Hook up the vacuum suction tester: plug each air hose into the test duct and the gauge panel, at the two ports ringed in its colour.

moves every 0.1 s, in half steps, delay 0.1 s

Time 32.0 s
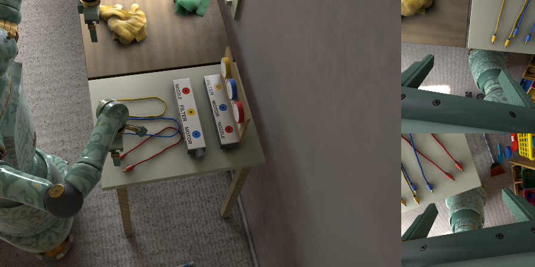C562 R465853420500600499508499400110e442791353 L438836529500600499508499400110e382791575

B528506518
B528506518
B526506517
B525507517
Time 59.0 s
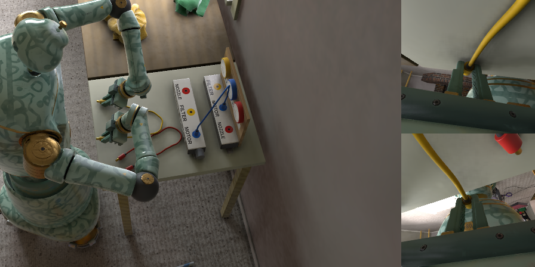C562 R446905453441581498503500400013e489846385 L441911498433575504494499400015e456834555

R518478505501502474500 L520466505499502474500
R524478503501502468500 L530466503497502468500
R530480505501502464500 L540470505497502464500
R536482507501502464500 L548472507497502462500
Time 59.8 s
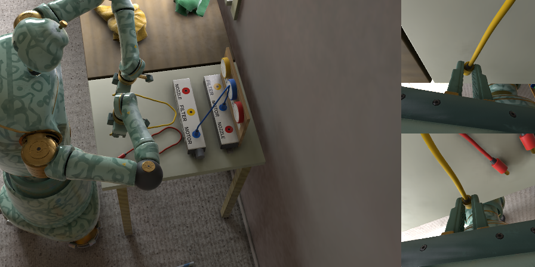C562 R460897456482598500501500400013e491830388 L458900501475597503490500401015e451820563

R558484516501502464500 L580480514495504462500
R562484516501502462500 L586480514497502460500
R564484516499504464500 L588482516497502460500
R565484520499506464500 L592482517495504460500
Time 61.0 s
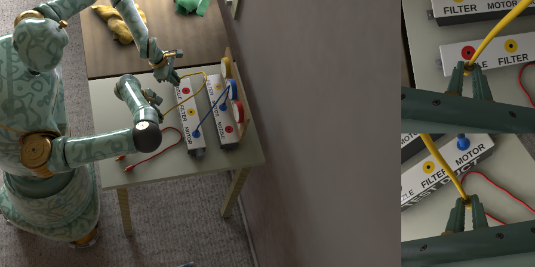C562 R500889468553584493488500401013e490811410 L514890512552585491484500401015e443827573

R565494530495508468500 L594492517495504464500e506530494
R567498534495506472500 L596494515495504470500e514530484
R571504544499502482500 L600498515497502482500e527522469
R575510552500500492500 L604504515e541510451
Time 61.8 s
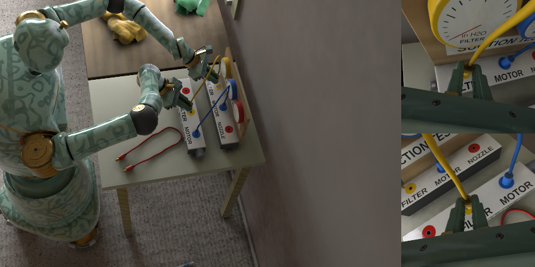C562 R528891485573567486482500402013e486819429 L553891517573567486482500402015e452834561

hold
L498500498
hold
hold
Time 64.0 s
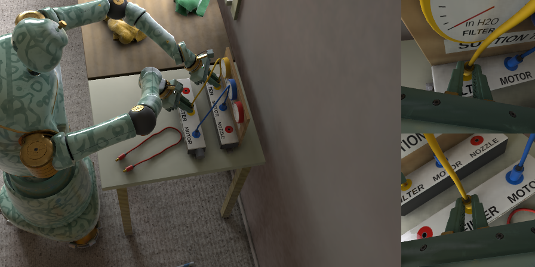C562 R529897486574566486482499402013e485824431 L555897517573566486483499402015e454839558

R500532498500500506500 L498542500502500506500
R500538500500500508500 L498546500502498508500
R500542500 L498554500
R500546498 L500558500500500512500
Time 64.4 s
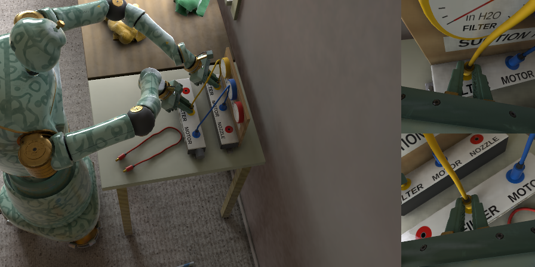C562 R529898486574565486482500402013e485826432 L554898517574566487483500402015e454840557

hold
R500540498500500512500
L498550500
hold
hold
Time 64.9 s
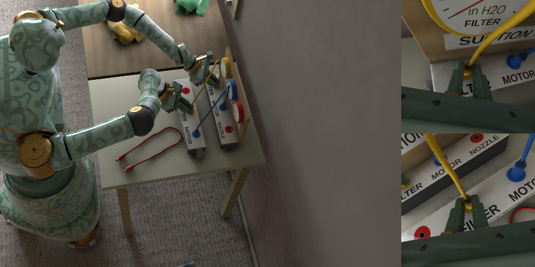C562 R529899486575565487482500402014e485827432 L555899517574566486483499402015e454841557

R500526498500500510500 L500530500502502508500
R500512498500500508500 L500512498502502506500
R500504498500500506500 L500502498500502504500e502486502
R500496498 L500494498500500502500
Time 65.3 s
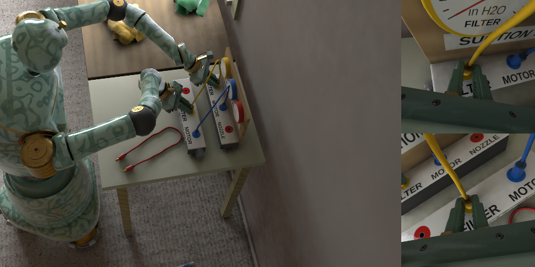C562 R529899486574565486482500402013e485826432 L555899517574566486482499402015e454841558

R500494498500500502500
hold
hold
R500494498500500498522 L500492498500500498520
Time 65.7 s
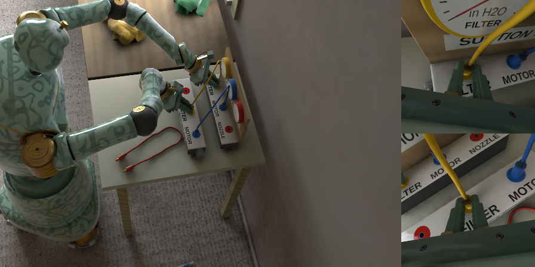C562 R529899486573567486482499402013e485825431 L555899517573567486482498402015e454839558

hold
L498496500502500500500
hold
hold
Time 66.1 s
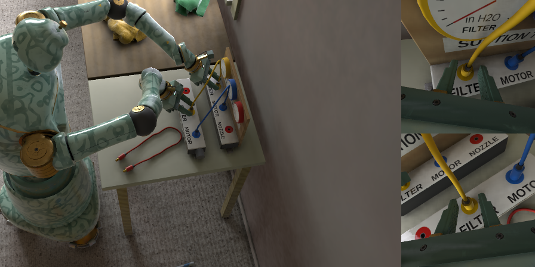C562 R529898485574566486482500402035e485824431 L555898517573567486482499402035e454839558

R482496499 L482498501
R458488499 L458492503
R442482494500498506500 L440488502500496506500
R440482486501494518500 L436492500502488516500
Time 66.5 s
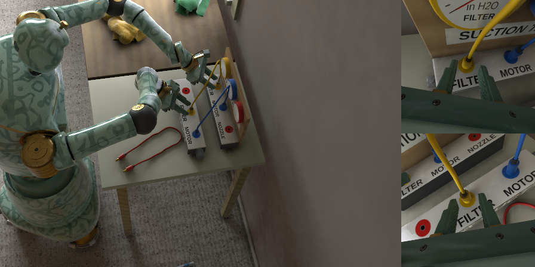C562 R524896485573567487482500402035e485823431 L549897518573567486482499402035e452838561

R447484474503492528500e520480447 L440496494501480524500
R455488469505490534500 L446500490501476528500
R461490465505490536500 L448502489501474530500
R463490461503488538500 L450502487501472528500
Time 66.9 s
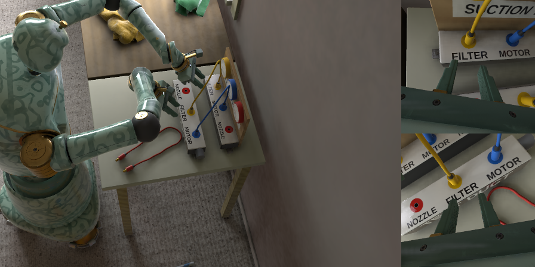C562 R513893480560580493489499401035e488818422 L537896517562578496496498400035e450834565

R463492455501488538500 L452502483499472528500e521470475
R465492449501488538500 L453502479499472528500
R468494445501490538500 L453504475497472528500
R470494443501490538500 L453504471495472526500
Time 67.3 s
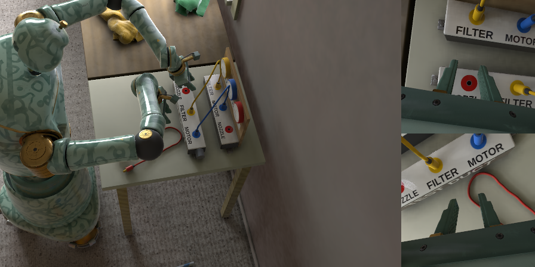C562 R506892471537593498497499400035e491817407 L527896513545589506516499401035e453829560

R470496441501488536500 L453504471493472526500
R470498437499488536500 L449506467491472528500
R472500437497488536500 L447506460491474528500
R472500435497488538500 L445506456489476528500
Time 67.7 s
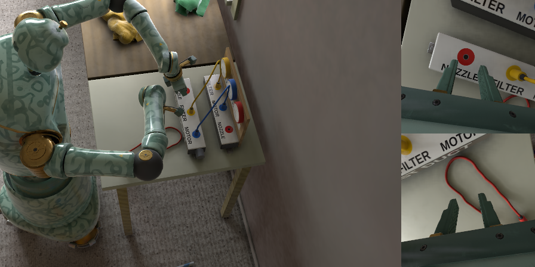C562 R499891459512599500505499400035e491818391 L517897506526596508535499406035e456826555

R472502437497488538500 L443508454487478528500
R472506437495488538500 L439508450485480530500
R472508437493488536500 L436508446483484532500
R472508439493488536500 L434508442481488531500
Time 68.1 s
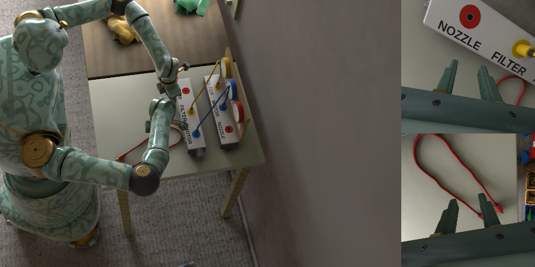C562 R494892446485599498514500401035e489819379 L506899497505600502549499413035e459825551

R472510445493486536500 L432510444481492531500
R471512449491486536500 L432510446481494533500
R471512455491486534500 L435510452479496533500
R471514459491488534500 L437510456479496531500
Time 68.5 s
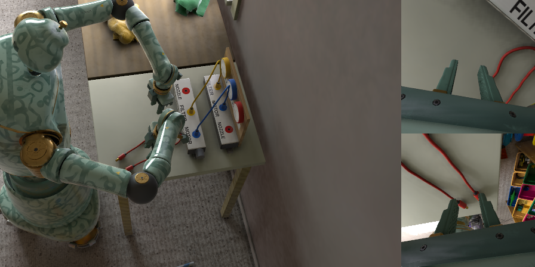C562 R488894435461592490524500403035e488821375 L492900485482598489554500416035e460827548

R471516465489488534500 L443508466479494531500
R469518473489488534500 L447508474479490531500
R468524487491490526500 L458508487481490527500
R464534501 L470506495485490520500
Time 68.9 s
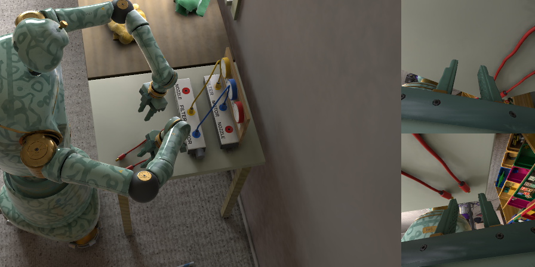C562 R482897428444581482531500405035e489824377 L481902479464590476557500418035e459833549

R470530507498498504500 L482504497490492512500
hold
R498502502
hold
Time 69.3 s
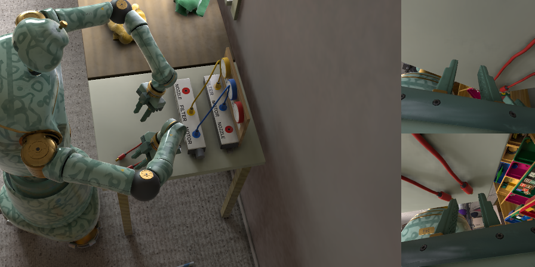C562 R477902429439576479533500406035e490829379 L477903479457584467562500421035e458837552

hold
R490506498500498498500
R478518495500494498500
R472532495500492500500
R474544493500492500500
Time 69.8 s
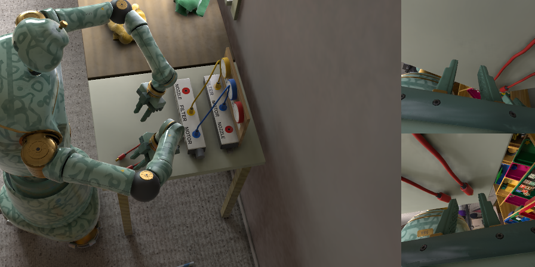C562 R476903429440577478534500406035e490830379 L477903479457584467562500421035e458837552

R482544495
R490534498
R496518498
hold
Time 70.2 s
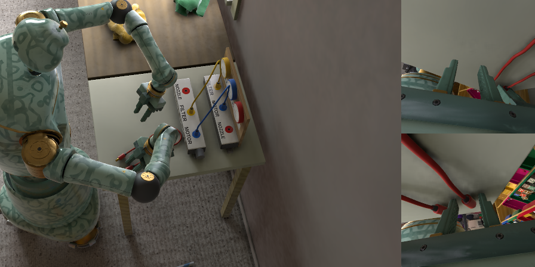C562 R472912428441577475538500408035e490834380 L477903479457584467561500421035e458837552

hold
L500500500
R498510498500500500465
hold
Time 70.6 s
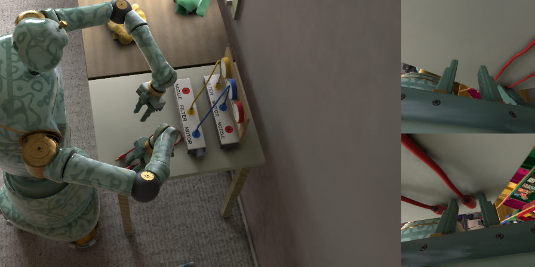C562 R472912428441577475538500408035e490834380 L477903479458584467561500421035e458837552

hold
hold
hold
R498500496502498498500 L496498486498502502500
R502482492502498496500 L493498466498502504500
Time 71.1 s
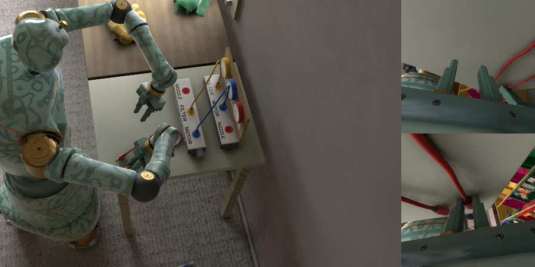C562 R472912428441576475538500408015e490834381 L477903479457584467561500421035e458837552

R510466484504498488500 L488498442496504506500
R519456479509498478500 L482498423494506508500
R527454469513498472500 L478498413492508510500
R535454459513496470500 L479498411492508512500
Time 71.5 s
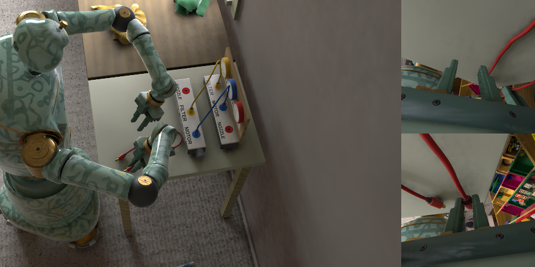C562 R474905424450584478540500408015e489829375 L474903466452581466558500419035e461839544

R539458451513496472500 L480496413492508512500
R544460447511496474500 L479496411492508512500
R539466449509496478500 L480498421492508512500e504534430
R531474459507498482500 L484498438492508512500e498540442
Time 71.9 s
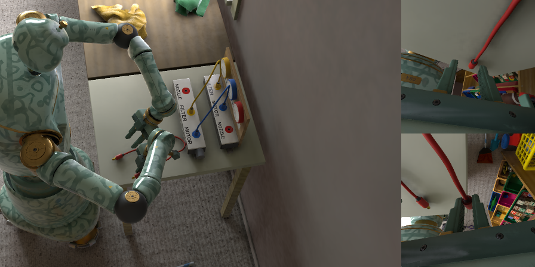C562 R483897414468593485542500409015e482820360 L470902448443574465553501415035e464843529

R519484475504498490500 L489498460494506508500e495532462
R508492490
R502498498500500498500
L500500502
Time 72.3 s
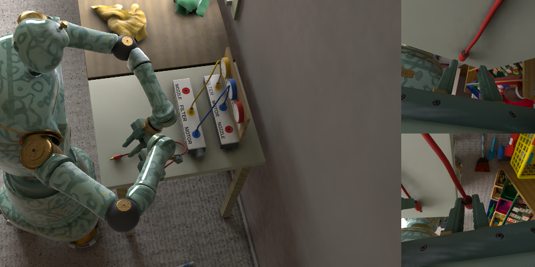C562 R486894410474596487544500410015e477818353 L468902441438570464550500413035e464849520

hold
L498500500
L490502500
L478506497
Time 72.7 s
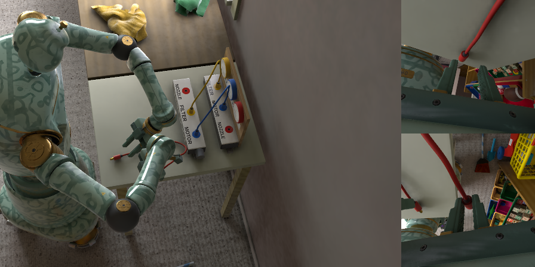C562 R486894410474596488543500410015e477818353 L468902441438570464550500414035e464849520

L466514493500498502500
L460520489
L462528487
L470536487
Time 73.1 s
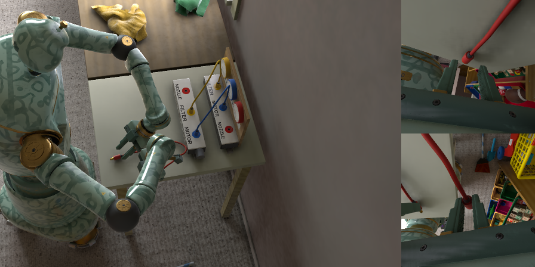C562 R486894410474596488543500410015e477818353 L463904440438569464551501414035e463852522

L480536491
L490528496
L496518498
hold
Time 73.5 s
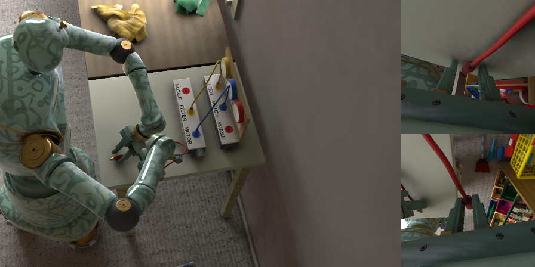C562 R486894410474596487543500410015e477818353 L458911438438569463551500414035e461856521

hold
L496514500
L496514500502500498465
hold
hold
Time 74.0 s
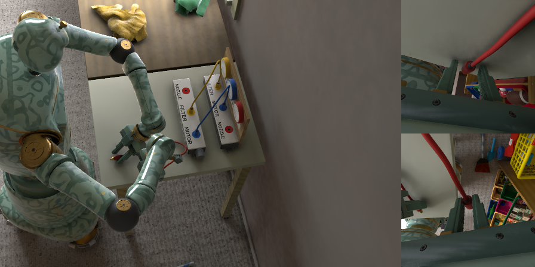C562 R486894410474596487543500410015e477818353 L458911438438569463551499414033e461856521

hold
hold
R502496500502500496500 L498504500504500496500
R508490502504498490500 L500490502506498490500
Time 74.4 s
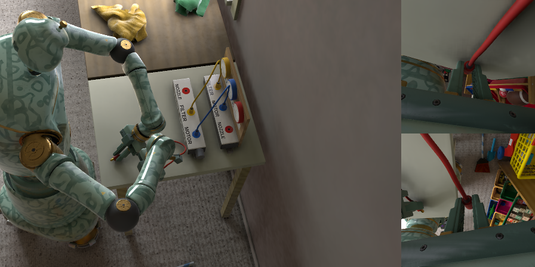C562 R486894410474596487543500410015e477818353 L458911438438569463551500414015e461856521

R516484506508496484500 L506476510511498482500
R524482511513494478500 L515466518515498474500
R532484513515492474500 L521468525519498469500
R538486515515492472500 L525472529521498469500
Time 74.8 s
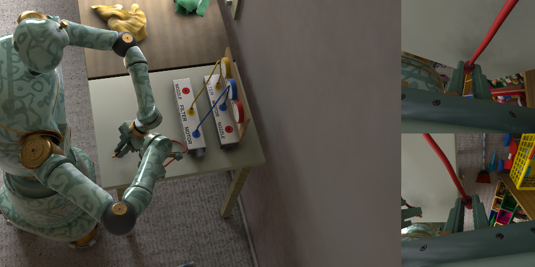C562 R490891411487599493546500411015e475817350 L460906440449580468552500415015e463849524

R545486519515494470500 L529474537521500469500
R551486521517494470500 L533474543521498469500
R555486524517492472500 L535476547521498469500
R559486528517492474500 L537478549521498469500
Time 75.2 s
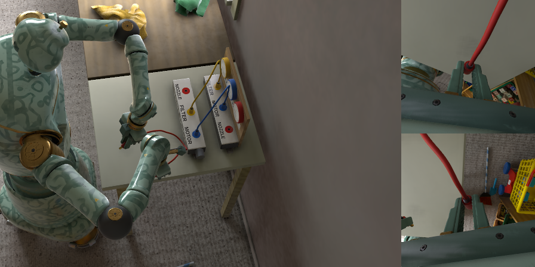C562 R500889415507600504551500414015e472817347 L467901448470593481553500416015e465836527

R563488530517494474500 L541480553521500469500
R567488534517494472500 L544480557521498467500
R569488534517494472500 L544482561521498469500
R571490538519492473500 L546482563521498469500
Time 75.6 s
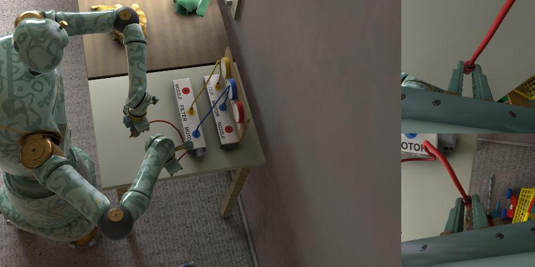C562 R514886421525596516555500417015e473819347 L475897459493600495554500416015e465824530

R573492540519492473500 L548482565521498469500
R575494542519492475500 L548482565523498469500
R577494546521494475500 L550482567523498469500
R575496548521494475500 L550484567523500469500
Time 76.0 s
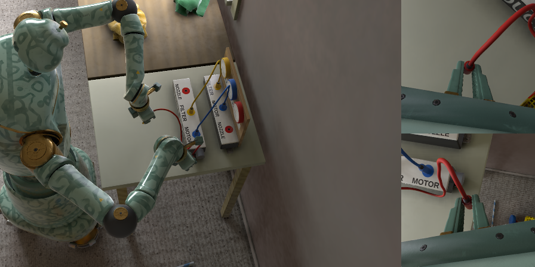C562 R527885429538588528559500419015e475822350 L484894471512599508556500417015e464815533

R575498552521494475500 L552484570521498469500
R570498554521492475500 L550484567521498469500
R570500556521492475500 L552484568523498467500
R566502558519494477500 L550486563523498469500e496492508
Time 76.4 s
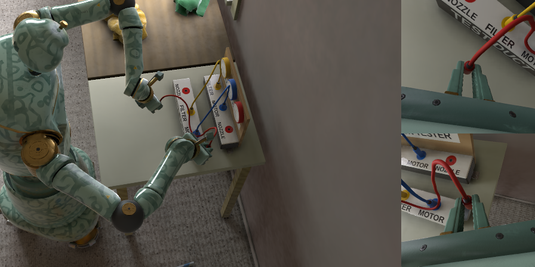C562 R545885440552573544564500423015e479828355 L496891487536590525557500418015e462809536

R562508562515496482500 L550486559523498469500
R558512568 L550488559523498469500
R552516572 L556492560517500476500
R546518579 L566498566508500486500
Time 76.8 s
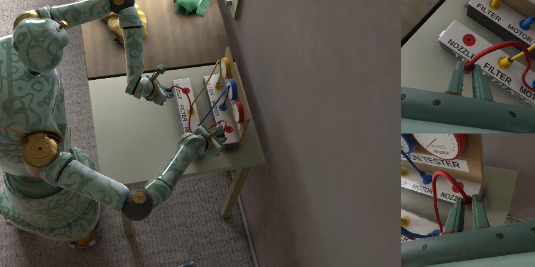C562 R558887453557564551566500425015e485834366 L507889499554575538558500418015e461808537

R534518575 L568508560
R522516561 L559516540
R511508538 L540512517
R502502516 L516504504
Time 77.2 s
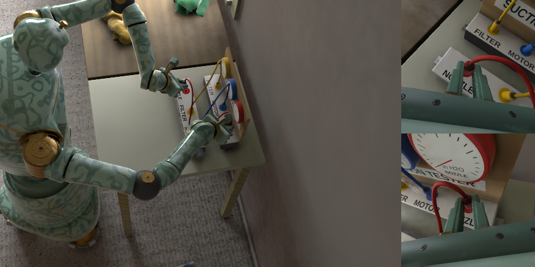C562 R565891467558564550566500425015e490837383 L521892510556572540558500419015e461813542

hold
L498500498500500500500
R500500500
hold
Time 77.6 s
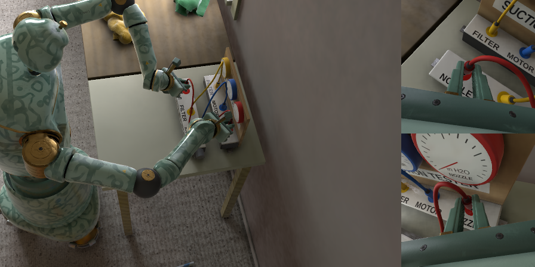C562 R565891468558564550566500425015e490838385 L522892510557572540558500418015e461814542

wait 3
L498498498
hold
hold
R500500500 L498502500
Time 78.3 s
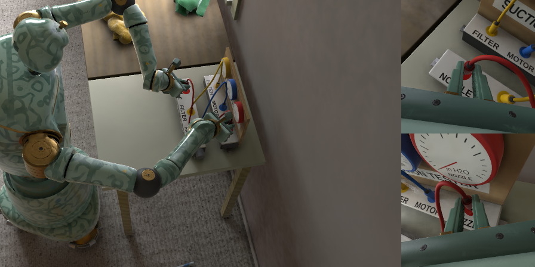C562 R565891468558564550566500425015e490838385 L522892510556572540558500418015e461814542

R500512504 L500514502
R500524506 L502526506
R500524506 L500526504
R500518502 L500518502e502522504
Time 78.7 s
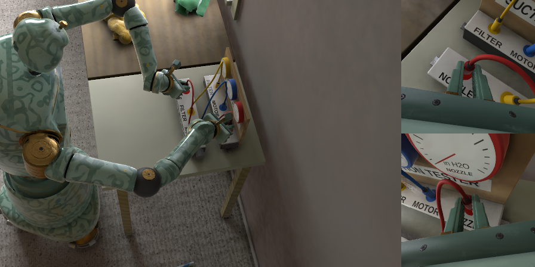C562 R565894469558564550566500425015e490839386 L522896510556572540558500418015e461816542

R498514500 L498514500e500526510
R498516498 L498516500e500528510
hold
R498510500 L500510500498500502500
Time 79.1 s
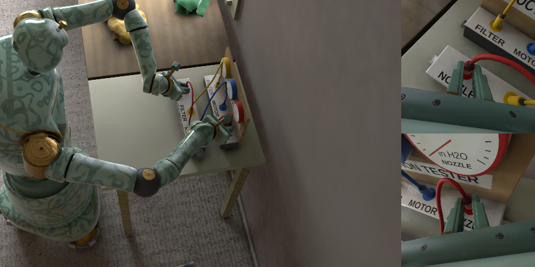C562 R565896469558563551566499425015e490841387 L522898510557571540558500418015e462821543

L500510500
hold
R498510500 L498510500
R498520500498502504500 L498516498
R498530498496502506500 L498524498496500504500
